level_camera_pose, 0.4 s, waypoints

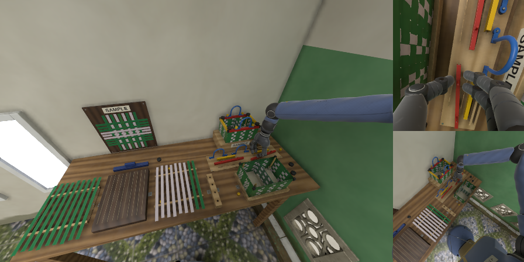R 433 742 626, 0 100 -1, -33 0 94, 18, tips 0 -21 177, 15 20 178, -15 20 178. Base. Camera 826, 0 65 76, 100 1 0
R608685407500600499467500594018t500500500i500500500m500500500 B500500500

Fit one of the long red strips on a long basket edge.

R608689406500600500465500594018t500499500i500501500m500499500
